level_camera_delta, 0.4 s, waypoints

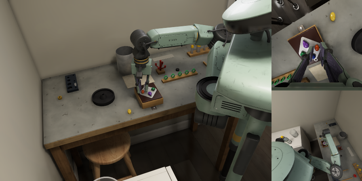R -11 700 837, 0 100 0, -99 0 16, 19. Base. Camera 1593, -4 65 76, 100 6 0

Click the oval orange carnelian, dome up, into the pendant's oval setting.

R513424510500500500540 B500500500
